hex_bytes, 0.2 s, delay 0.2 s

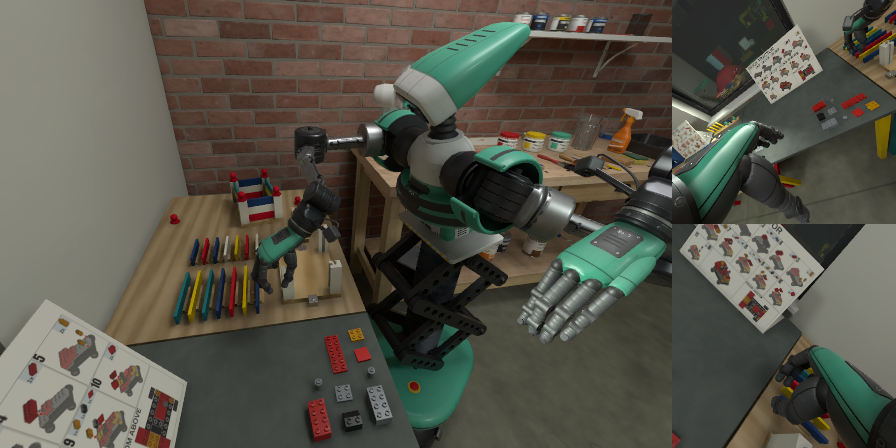R -117 487 535, -4 100 -3, -91 -5 -41, 21, tips 15 30 124, 24 65 126, 6 66 125, -10 41 66, -21 39 60. L 323 317 314, 0 100 -1, 92 0 39, 96, tips 15 12 123, 21 -106 124, 4 -106 125, -13 -107 122, -28 -104 102. Base. Camera 1385, 2 52 86, 100 -3 0

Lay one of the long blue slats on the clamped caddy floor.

5E887D94578A7E48E2D6E8008148008008008008007EC7FA8007F37FE800800800800800800800800800000800800800800800800800800800800800800800800800800800800
